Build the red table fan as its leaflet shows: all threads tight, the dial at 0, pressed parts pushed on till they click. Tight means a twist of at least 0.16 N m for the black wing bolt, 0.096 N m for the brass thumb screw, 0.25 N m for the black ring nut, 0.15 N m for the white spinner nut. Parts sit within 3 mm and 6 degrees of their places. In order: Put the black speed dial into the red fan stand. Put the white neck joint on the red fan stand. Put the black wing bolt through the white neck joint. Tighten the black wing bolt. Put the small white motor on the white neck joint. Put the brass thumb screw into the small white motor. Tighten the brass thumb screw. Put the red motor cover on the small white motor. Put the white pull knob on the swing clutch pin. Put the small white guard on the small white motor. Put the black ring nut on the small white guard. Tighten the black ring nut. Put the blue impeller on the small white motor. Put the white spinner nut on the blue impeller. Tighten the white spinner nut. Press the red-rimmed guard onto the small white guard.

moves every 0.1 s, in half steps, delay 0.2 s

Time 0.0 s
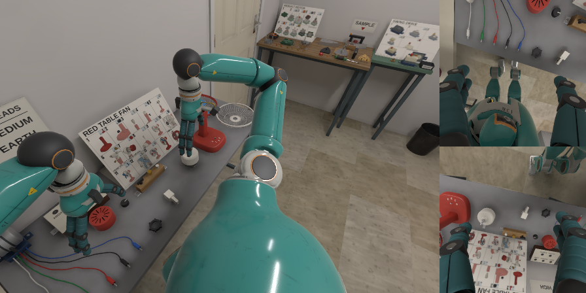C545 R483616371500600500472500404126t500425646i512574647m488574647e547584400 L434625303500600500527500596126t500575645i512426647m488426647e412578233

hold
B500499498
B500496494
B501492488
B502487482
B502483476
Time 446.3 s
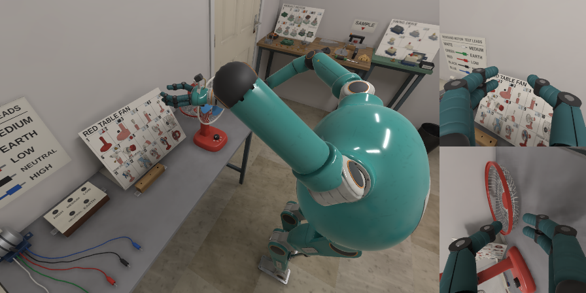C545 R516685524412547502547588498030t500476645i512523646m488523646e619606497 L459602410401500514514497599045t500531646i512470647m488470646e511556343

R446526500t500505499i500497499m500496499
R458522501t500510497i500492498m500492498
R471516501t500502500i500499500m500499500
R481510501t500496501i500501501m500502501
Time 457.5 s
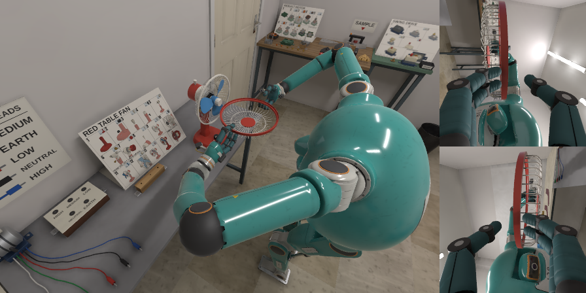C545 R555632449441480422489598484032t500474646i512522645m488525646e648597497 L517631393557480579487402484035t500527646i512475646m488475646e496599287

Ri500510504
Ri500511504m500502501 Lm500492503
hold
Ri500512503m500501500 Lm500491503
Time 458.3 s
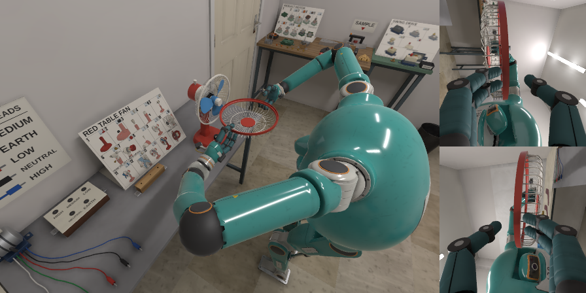C545 R554632450441481422491598482034t500474646i512524646m488526647e648597497 L516630393557480580485402486034t500527646i512475646m488476646e496599287

R485500496487498485500 L497498517491500484500i500500501
R483500497485498483500i500512504 L496498518490500483500m500488503
R482500499484498485500 L494498519489500481500e493496520
R482500499483498483500e482500503 L493498520487500479500i500499500
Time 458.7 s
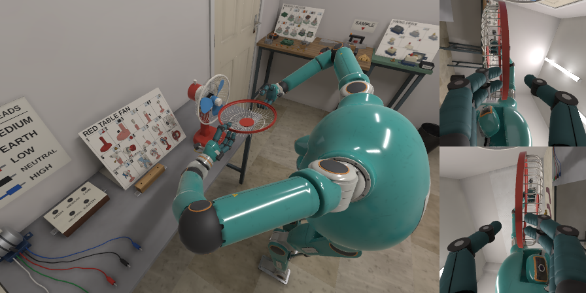C545 R552632452438481424503597474035t500474646i512526646m488526647e648597497 L513631395554480582473404495034t500527646i512475647m488476646e496599288

R482500499483498480500e484496502 L491498522486500478500m500487503
R479496498483498480500e484496502 L491498522486500478500
R477500499480498480500 L489500523485500476500m500487504
R477500499480498480500 L489498523484500475500m500487504
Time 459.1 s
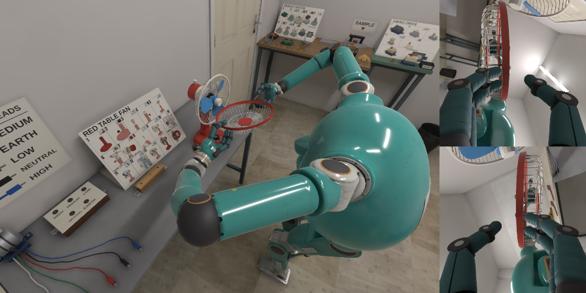C545 R549633454435483426518591463035t500474646i512527647m488526647e646596497 L510631398551482584459409505035t500527646i512475646m488476646e495597291

R477498499481500477500 L489498523484500475500
R477498499479500475500i500510503 L489500525484500475500m500487504
R477498499478498477500 L489500525484500475500
R476498501479498478500i500509503 L489498525483500473500m500487503
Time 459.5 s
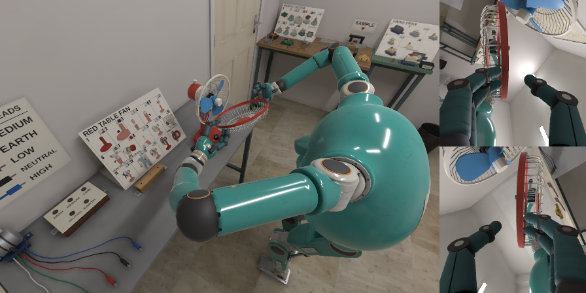C545 R546633457432485428531583453035t500474646i512527647m488526647e644596497 L506631401549483586445418516035t500527646i512474647m488475646e494596293

R474498502481500477500 L486498525483498473500m500486503
R476498501479500475500 L486500525483498473500
R476498501478500477500 L489500525483500473500
R476498501478500477500 L489500525484500475500e495490524
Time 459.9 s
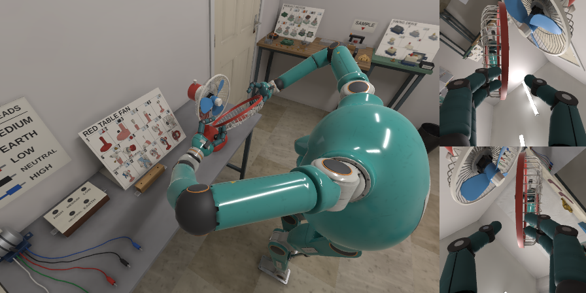C545 R541634460429488430545568442035t500474646i512526647m488526647e643596497 L501631404546486588430433526036t500527646i512474647m488474647e494595296

R476498501478498477500i500510502 L489500525484498475500
R476498501479498475500e476492501 L489500525484498475500
R474498499481500477500 L488500524482498476500m500488503
R476498501482500479500i500511503 L488500524482500476500
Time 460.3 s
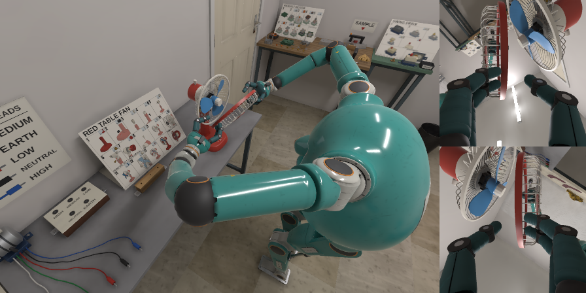C545 R537634463427492432557547433034t500474646i512525646m488526647e640594497 L496632408543489589418454534036t500527646i512474647m488474647e493594300

R478498501482500479500 L491500524484500475500
R477498499482500479500 L491500524483498477500m500489503
R479498498483500480500i500512503 L491500522485498479500
R479498498484500482500 L493500520486500481500e498488521
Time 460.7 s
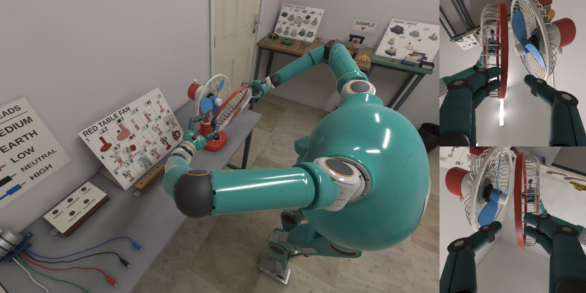C545 R534635466426496433563531429034t500474646i512525646m488526647e638593497 L493632410542493590412471539036t500527646i512474647m488473647e492592303

R479498498484500482500 L493500520486500481500e498488524
R480498497485500483500 L494500519487498482500m500490503e499492518
R480496497487502485500 L496500518488498484500e499494516
R482496496488502487500i500511504 L497500517489500485500e497498517
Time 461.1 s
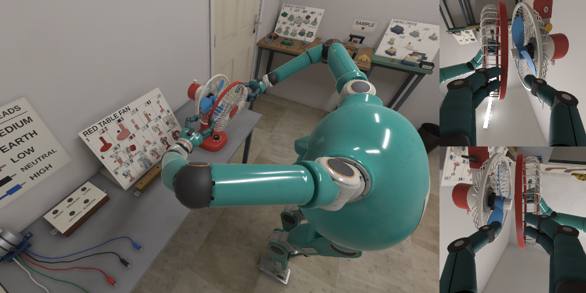C545 R531635468425500433566514426035t500474646i512526646m488526647e635592497 L489633413542497591410488541036t500527646i512474647m488473647e492590306

R485498496489500488500 L500502517492500489500e499494516
L503500515495498494500m500489503e498498511
R492494489i500510503 L507498512
hold
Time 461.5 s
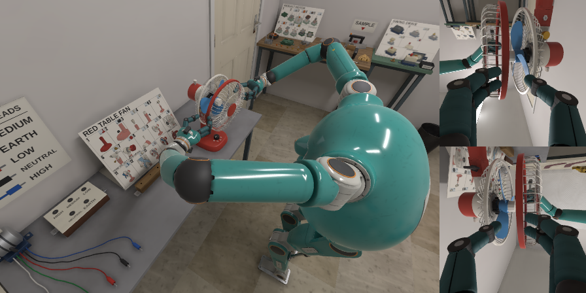C545 R529635469425502434566504425035t500474646i512527647m488526647e634591497 L487633414541498591409498541035t500527646i512474647m488475647e492589309

Ri500509502
R492496489497500500500 L508498511
R484494495496500498500 L503496515498500497500m500487503
R478492501495500496500i500508502 L497496520496498495500
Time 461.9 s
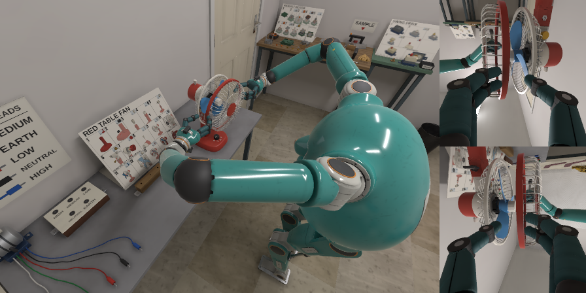C545 R529635469425502433567503426035t500474646i512527647m488526647e633591497 L487633414541498591409498541035t500527646i512474647m488476647e492590309

R476492505495500496500 L494496522494498495500
R476492505494498495500 L492494523494498495500m500487502
R476492505494498495500 L492494523496498495500
R476494505494500495500i500507502 L493494520496498495500m500487502
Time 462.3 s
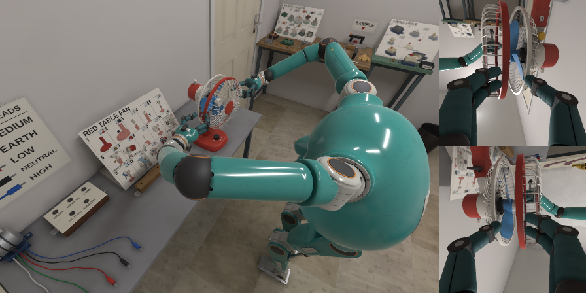C545 R526634472426503433567499426035t500474646i512527647m488526647e630591497 L484632417540499592409503540035t500527646i512474647m488475647e492589311

R475492506495500496500e473498497 L493496520494498495500
R476492505495500496500e475496496 L493494520494498495500m500489502
R481494501i500507502 L497496517m500491502
R488496497497500500500i500507502m500499500 L501498514
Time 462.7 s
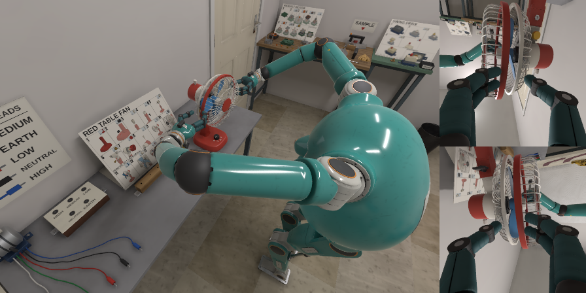C545 R522633475427504432568494427035t500474646i512526647m488526647e625591496 L481631420539501592408508539037t500527646i512474647m488471647e492589314

R488498494 L501502512m500493503
R488498494i500506502 L501500512
R488498494 L501500512m500494503
R490498493 Lm500494502
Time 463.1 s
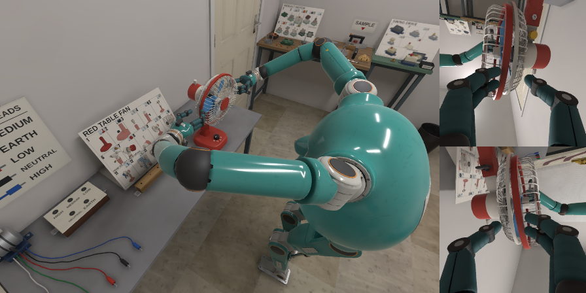C545 R520633477427504432568493427035t500474646i512526647m488525647e624592496 L480631421539501592408508539036t500527646i512474647m488472647e492589315

R491500492 L505502511
R493502490 L507504510
R493504490 L506506508m500493502
R493504490i500506502 L506506508m500493502
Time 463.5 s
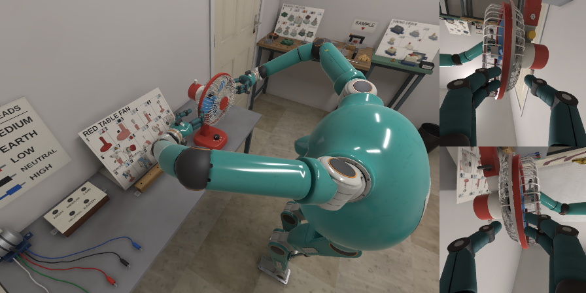C545 R520633477427504432568493427035t500474646i512526647m488525647e623592496 L479631421539501592408508539036t500527646i512474647m488474647e491590316

R494500492 L506502508501500502500
R492498493500500503500 L506500508502500503500m500493502
R491496494501500504500 L504500509
R491498494501500504500 L503500510501500504500
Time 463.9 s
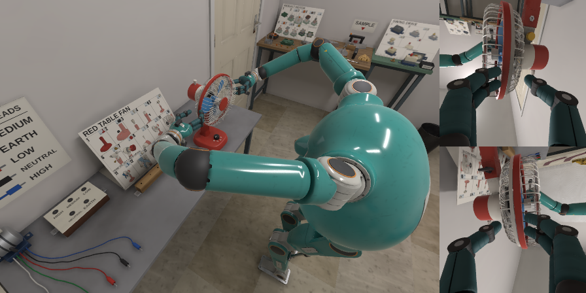C545 R519634477427503432568494427035t500474646i512526647m488525647e622593496 L479632421539500592408507539035t500527646i512474647m488474647e491591316

R492498493501500504500 L503500510m500493501
R492498493501500504500 L504500509502500503500
R491498494 L504500509
R491498494
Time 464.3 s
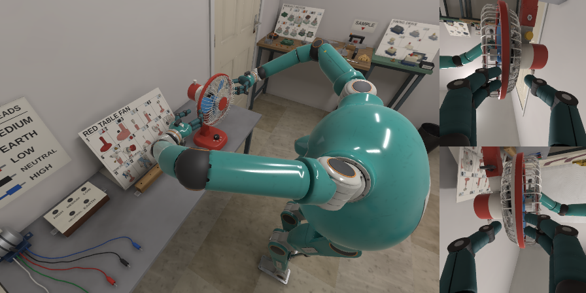C545 R519634477427502432568497427035t500474646i512526647m488525647e622593496 L478632422539500592408504539035t500527646i512474647m488475646e491592317

Ri500505502 L503500508m500493502
R491498494500502500500 L502500509
Ri500504502
Li500501500
